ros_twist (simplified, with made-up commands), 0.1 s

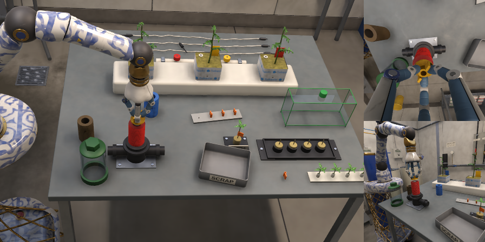R 569 -84 215, 0 0 -100, 75 -67 0, 16, tips 0 -18 146, 13 7 146, -14 7 146. Base. Camera 401 -1164 1326, 20 67 -72, 98 -19 9

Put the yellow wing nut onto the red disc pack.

twist: {linear: {x: -0.005, y: -0.001, z: -0.012}, angular: {x: 0.01, y: 0.02, z: -0.70}}
gripper: {position: 0.001}
thumb: {thumb_x: 0.000, thumb_y: 0.000, thumb_z: 0.000}
index: {index_x: 0.000, index_y: 0.000, index_z: 0.000}
middle: {middle_x: 0.000, middle_y: 0.000, middle_z: 0.000}
cmd_vel: {linear: {x: 0.000, y: 0.000}, angular: {z: 0.00}}
